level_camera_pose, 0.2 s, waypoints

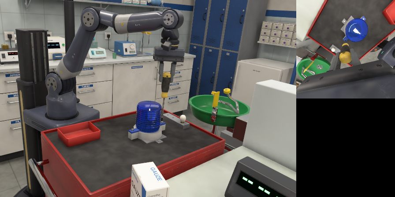R 87 246 966, -1 100 1, -99 -1 -10, 31. Camera 1358, 2 33 95, 100 -7 0
R522562492499600501401499490031

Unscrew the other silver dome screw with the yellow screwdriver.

R523562491500600501432499573022
